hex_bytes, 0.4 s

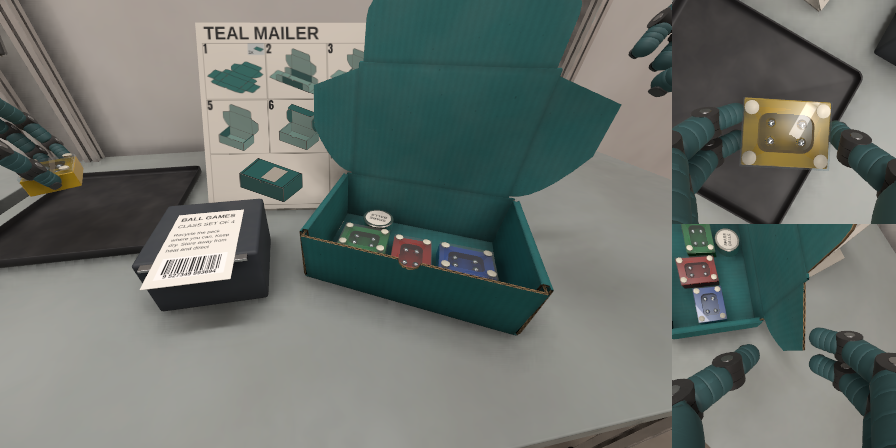R 282 20 259, -27 85 45, 44 -31 84, 37, tips 0 -28 145, 12 27 146, -12 27 146. L -376 143 319, 31 92 24, 60 0 -80, 60, tips 0 40 145, 12 -36 147, -12 -37 146. Base. Head 16 37. Camera 257, 0 60 80, 100 0 0

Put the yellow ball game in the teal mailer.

800800800800800800B2F800800800800800800800800800B80AF08F588B7F06D1A48800800800800800800800800800800800800800800
